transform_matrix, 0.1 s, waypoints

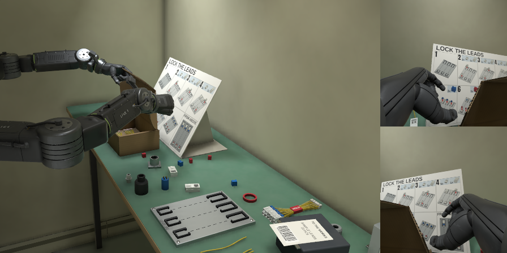R 705 -56 182, 21 79 -58, 98 -14 16, 27, tips 13 12 105, 13 67 105, 5 36 62, -8 34 55, -18 33 50. L 698 296 182, 23 -78 -58, -97 -17 -16, 27, tips 13 -12 104, 12 -67 105, 6 -37 62, -8 -34 55, -18 -33 50. Base. Camera 236 -1198 593, 42 83 -36, 90 -44 3
right matrix: -0.043 0.977 0.207 0.705 0.598 -0.141 0.789 -0.056 0.800 0.157 -0.579 0.182; gripper: 0.027; thumb: 0.013 0.012 0.105; index: 0.013 0.067 0.105; middle: 0.005 0.036 0.062; ring: -0.008 0.034 0.055; little: -0.018 0.033 0.050
left matrix: -0.025 -0.972 0.232 0.698 -0.599 -0.172 -0.782 0.296 0.800 -0.158 -0.578 0.182; gripper: 0.027; thumb: 0.013 -0.012 0.104; index: 0.012 -0.067 0.105; middle: 0.006 -0.037 0.062; ring: -0.008 -0.034 0.055; little: -0.018 -0.033 0.050
base: 0.000 0.000 0.000

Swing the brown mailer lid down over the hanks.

right matrix: -0.127 0.985 0.118 0.712 0.619 -0.014 0.785 -0.042 0.775 0.172 -0.608 0.181; gripper: 0.028; index: 0.013 0.068 0.105; ring: -0.008 0.034 0.054; little: -0.018 0.033 0.048
left matrix: -0.080 -0.980 0.181 0.698 -0.622 -0.093 -0.777 0.279 0.779 -0.175 -0.603 0.181; index: 0.013 -0.067 0.105; ring: -0.008 -0.035 0.054; little: -0.018 -0.033 0.049
base: 0.000 0.001 0.000
